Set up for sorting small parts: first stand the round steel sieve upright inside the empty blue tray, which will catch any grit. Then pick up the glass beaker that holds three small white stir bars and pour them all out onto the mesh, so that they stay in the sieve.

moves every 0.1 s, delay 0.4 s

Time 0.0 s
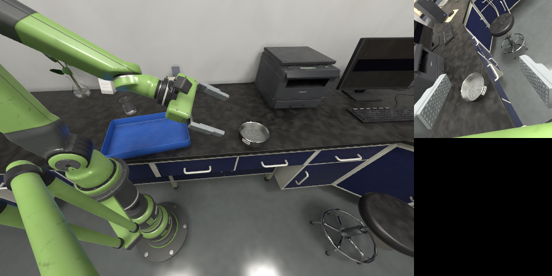C548 R510562327590544503484539409104

hold
R505503503499499501500
R512508508497497503500
R522515515494493506500
R531522521491490508500
R537528525490488509500
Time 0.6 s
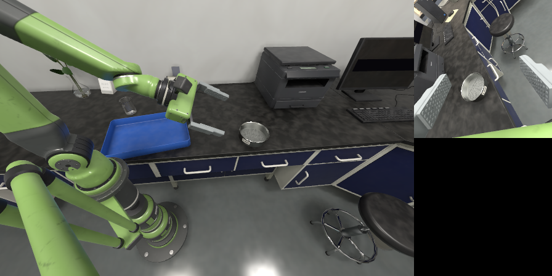C548 R512563328589545503485537409104

R539530527490486509488
R540531527491485508500
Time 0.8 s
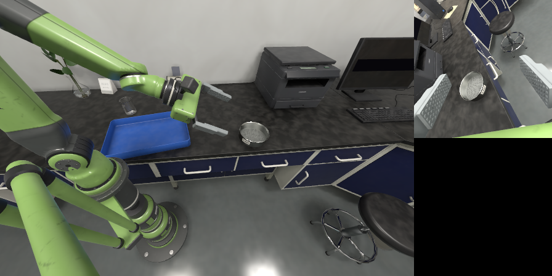C548 R517566331587549506488532406104

R540532526491485507478
R534528522493487505500
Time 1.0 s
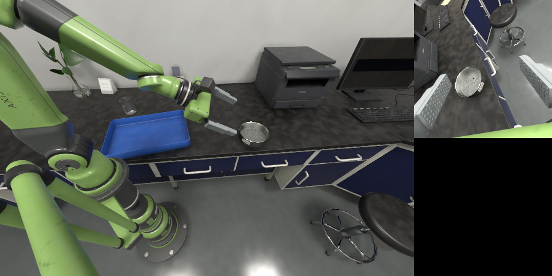C548 R525573336583556509495524403102

R525520517496489503500
R518514512497492502500
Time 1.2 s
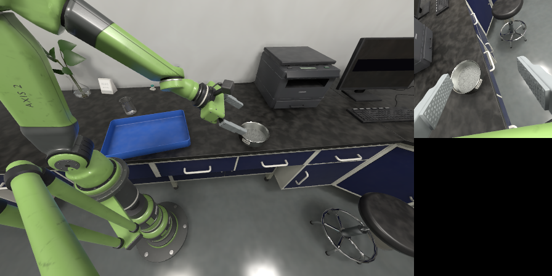C548 R534579342578561514504518402090

R516513511497493501500
R517514511497492501482
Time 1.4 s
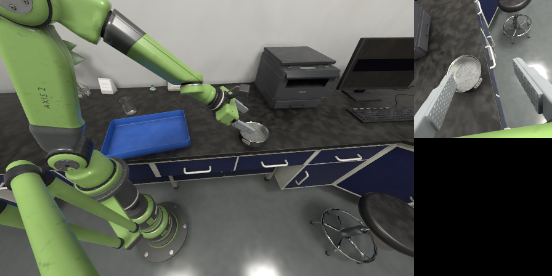C548 R539584345575564517511514402075

R521519513498490501500
R525524516498488500500
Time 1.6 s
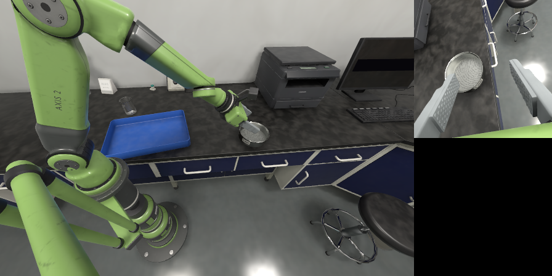C548 R543588348572566520517512402075

R529529519497486499488
R533532521497484498500
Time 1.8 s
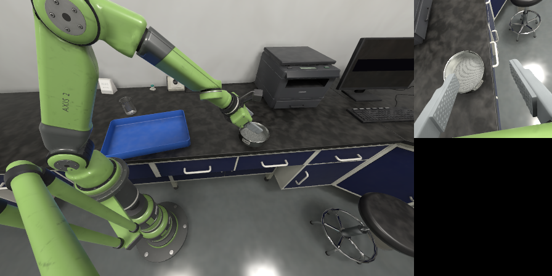C548 R548592350570568524524509403061

R535536522498482497492
R535537522499482496500
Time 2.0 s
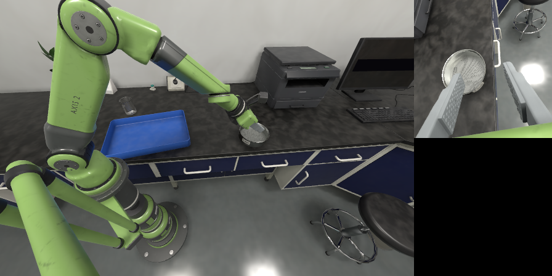C548 R552596353568568527530508405057

R531535519499484495500
R523527515500487495500
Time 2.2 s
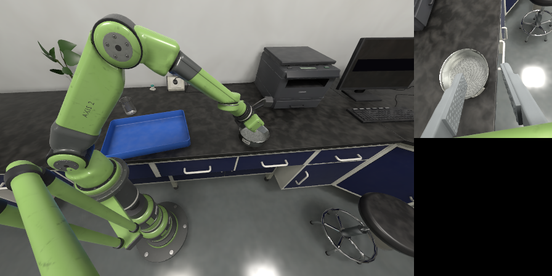C548 R560605358564568535543505410043

R514518510500491496500
R507508504
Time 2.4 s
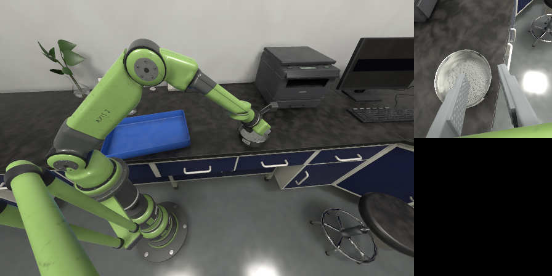C548 R567613363561567542555503416041

hold
hold
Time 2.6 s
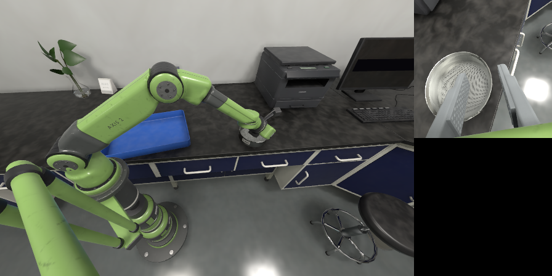C548 R571618366559565547562501421041

R500499500
hold
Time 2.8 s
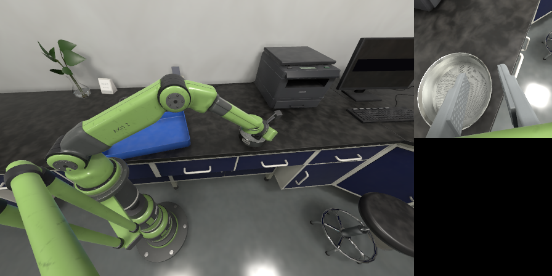C548 R572619366559565548563500423041

hold
R502505502
R505513504
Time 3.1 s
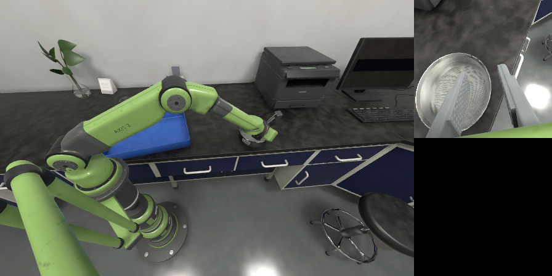C548 R572619366559564548563500423041

R508524507
R510531508
R509531508
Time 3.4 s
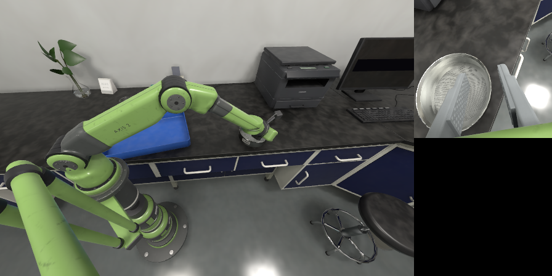C548 R573620366559564548563500423041

R507525506
R505518504
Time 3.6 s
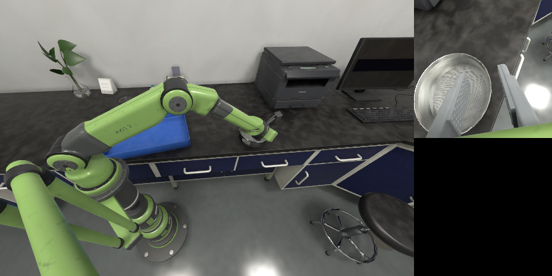C548 R574624368559565548563500423041

R503513502500500499460
R502508501500500499460
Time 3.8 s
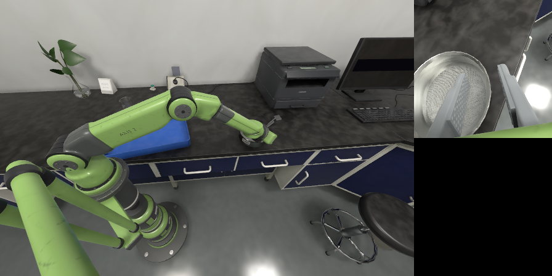C548 R576631369559565548563500423041

R501504501500500500460
R500501500500500500466
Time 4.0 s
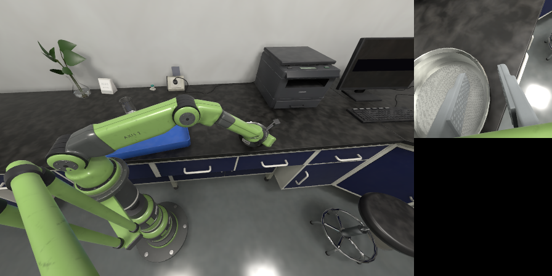C548 R577634370559565548563500423041

R500500500
hold
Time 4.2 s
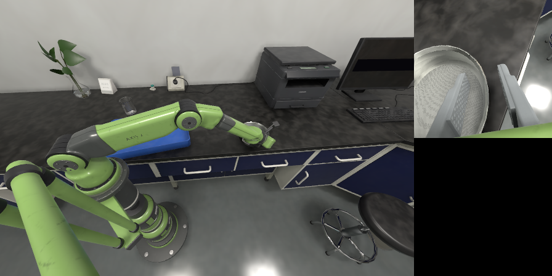C548 R578637370560564548563500423034

hold
hold
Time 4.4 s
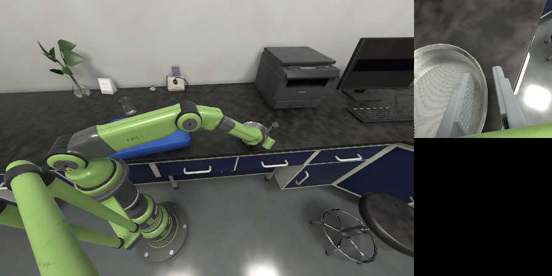C548 R578637370559564548563500423014

hold
R499493500
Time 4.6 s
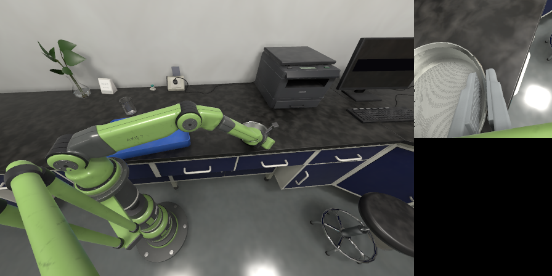C548 R578637370559564548563500423011

R498484501500499500500
R492473503500498500500
R485467506500497500500
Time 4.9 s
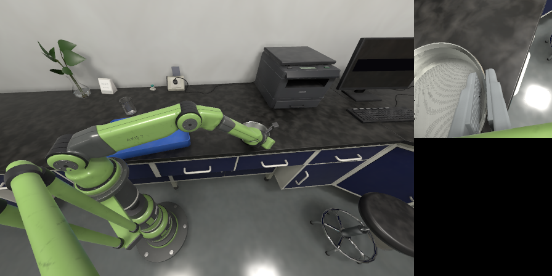C548 R578637370559564548563500422010

R473464512500495500500
R463467515500493501500
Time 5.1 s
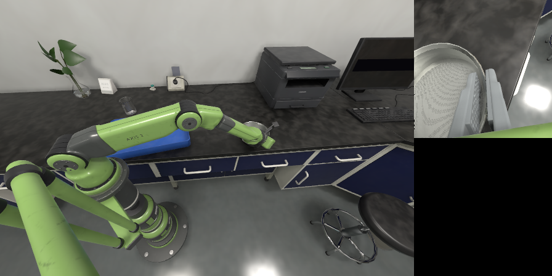C548 R577633371559564549564500423010

R455473517501491500500
R450480518501490500500
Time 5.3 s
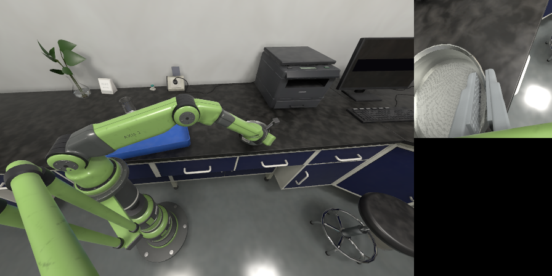C548 R575628372558564550565499424010

R447487518500489501500
R446491519500489501500
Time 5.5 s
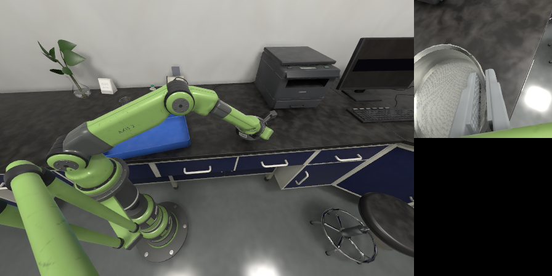C548 R567621375556564552569499427010

R446494518500489501500
R445496518501488500500
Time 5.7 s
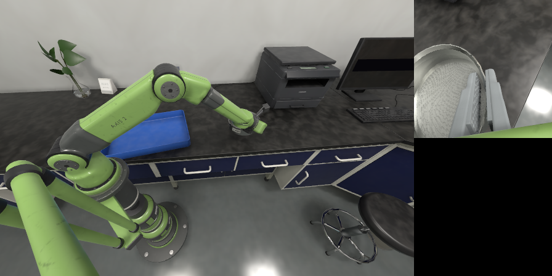C548 R554615379551564557575499434010

R444498517501487501500
R444499516500487501500
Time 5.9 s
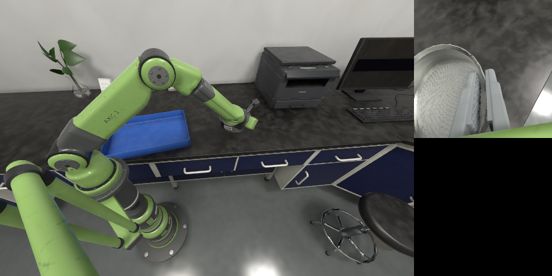C548 R543614383547564561580499440010

R443500515500487501500
R443501515501486500500
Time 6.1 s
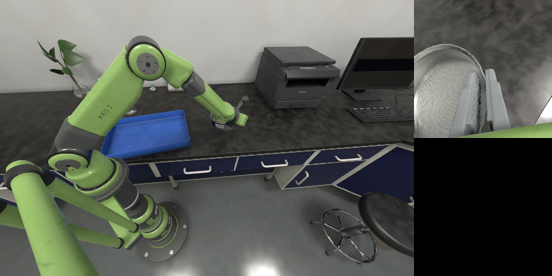C548 R535613386543564564583499445010

R443501514501486500500
R442500514500485501500
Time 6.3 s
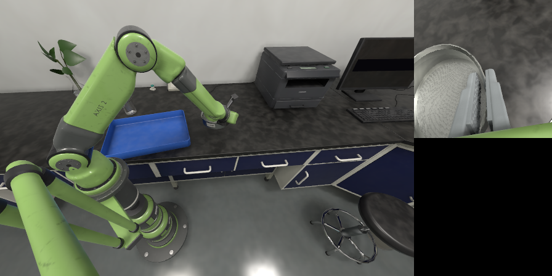C548 R523613389537564567588499453010

R442500513500485501500
R442501512500484501500
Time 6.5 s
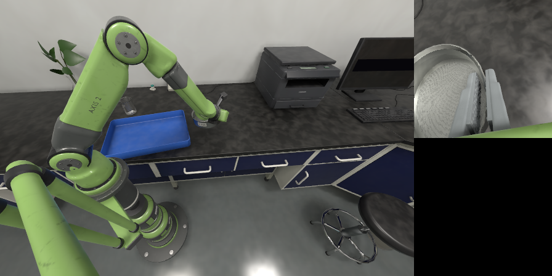C548 R511613392530564570592499461010

R442501510500484501500
R441501510500483501500
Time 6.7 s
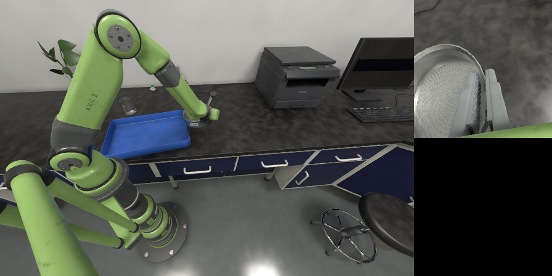C548 R499613395523564573596499471010

R443502509501483501500
R446502508501484501500
